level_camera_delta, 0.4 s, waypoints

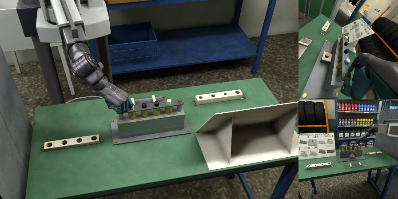R -124 866 882, 0 100 -1, 96 0 -27, 4, tips 17 31 104, 18 64 105, 7 36 86, -8 31 77, -18 32 69. Base. Camera 1014, -1 68 74, 100 1 0

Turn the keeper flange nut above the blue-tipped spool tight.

R501500500500493500496t500505499i500495499m500500500r500501500l500501501
